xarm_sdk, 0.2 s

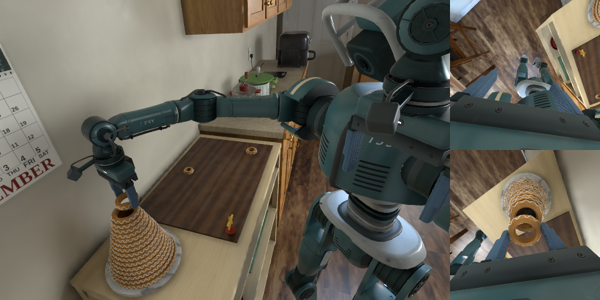R 609 -278 264, -2 1 -100, 46 -89 -2, 64. L 245 154 470, 0 0 -100, 0 -100 0, 110. Base. Camera 552 310 715, -33 -78 -53, -90 43 -7
right.set_servo_cartesian([608.9, -278.0, 264.1, -179.1, 0.8, 27.6])
right.set_gripper_position(496)
left.set_servo_cartesian([244.9, 153.9, 470.3, 179.9, -0.1, 0.1])
left.set_gripper_position(850)
base.move(0.0, 0.0, 0.0)

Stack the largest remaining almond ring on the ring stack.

right.set_servo_cartesian([622.7, -274.4, 254.1, -179.6, 0.4, 27.5])
right.set_gripper_position(467)
left.set_servo_cartesian([244.7, 153.7, 470.4, 179.9, -0.1, 0.1])
base.move(-0.1, 0.0, 0.0)
